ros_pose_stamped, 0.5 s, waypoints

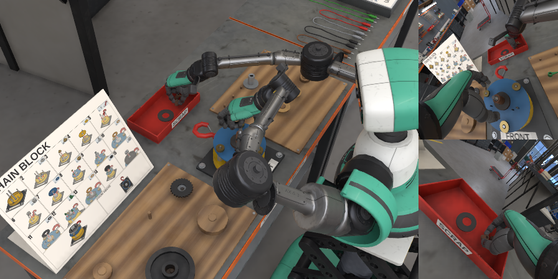R 739 -23 905, 7 2 -100, 97 24 7, 3, tips 15 32 124, 16 56 126, 7 45 63, -10 43 56, -22 42 51. L 430 66 1053, 0 0 -100, -95 -32 0, 73, tips 14 -3 124, 24 -90 126, 7 -90 125, -10 -41 66, -22 -39 59. Base. Camera 23 837 2048, 35 -53 -77, -83 -56 0
right_pose: {position: {x: 0.7387, y: -0.0232, z: 0.9050}, orientation: {x: 0.614, y: 0.788, z: 0.031, w: 0.020}}
right_gripper: {position: 0.0032}
right_thumb: {thumb_x: 0.0151, thumb_y: 0.0321, thumb_z: 0.1243}
right_index: {index_x: 0.0161, index_y: 0.0556, index_z: 0.1256}
right_middle: {middle_x: 0.0065, middle_y: 0.0448, middle_z: 0.0634}
right_ring: {ring_x: -0.0100, ring_y: 0.0431, ring_z: 0.0558}
right_little: {little_x: -0.0219, little_y: 0.0419, little_z: 0.0510}
left_pose: {position: {x: 0.4305, y: 0.0663, z: 1.0534}, orientation: {x: -0.812, y: 0.584, z: -0.003, w: 0.001}}
left_gripper: {position: 0.0725}
left_thumb: {thumb_x: 0.0145, thumb_y: -0.0027, thumb_z: 0.1243}
left_index: {index_x: 0.0238, index_y: -0.0901, index_z: 0.1257}
left_middle: {middle_x: 0.0065, middle_y: -0.0904, middle_z: 0.1254}
left_ring: {ring_x: -0.0100, ring_y: -0.0407, ring_z: 0.0663}
left_little: {little_x: -0.0217, little_y: -0.0394, little_z: 0.0591}
base: {forward: 0.0000, left: 0.0000, turn_left: 0.000}

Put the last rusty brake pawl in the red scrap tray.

right_pose: {position: {x: 0.7383, y: -0.0231, z: 0.9139}, orientation: {x: 0.614, y: 0.788, z: 0.031, w: 0.020}}
right_gripper: {position: 0.0065}
right_thumb: {thumb_x: 0.0158, thumb_y: 0.0295, thumb_z: 0.1244}
right_index: {index_x: 0.0159, index_y: 0.0583, index_z: 0.1259}
right_middle: {middle_x: 0.0065, middle_y: 0.0448, middle_z: 0.0632}
right_ring: {ring_x: -0.0101, ring_y: 0.0433, ring_z: 0.0555}
right_little: {little_x: -0.0216, little_y: 0.0420, little_z: 0.0511}
left_pose: {position: {x: 0.4309, y: 0.0662, z: 1.0138}, orientation: {x: -0.812, y: 0.584, z: -0.003, w: 0.001}}
left_gripper: {position: 0.0563}
left_thumb: {thumb_x: 0.0151, thumb_y: -0.0117, thumb_z: 0.1243}
left_index: {index_x: 0.0237, index_y: -0.0827, index_z: 0.1257}
left_middle: {middle_x: 0.0065, middle_y: -0.0812, middle_z: 0.1254}
left_ring: {ring_x: -0.0100, ring_y: -0.0407, ring_z: 0.0665}
left_little: {little_x: -0.0214, little_y: -0.0394, little_z: 0.0585}
base: {forward: -0.0001, left: 0.0000, turn_left: 0.000}
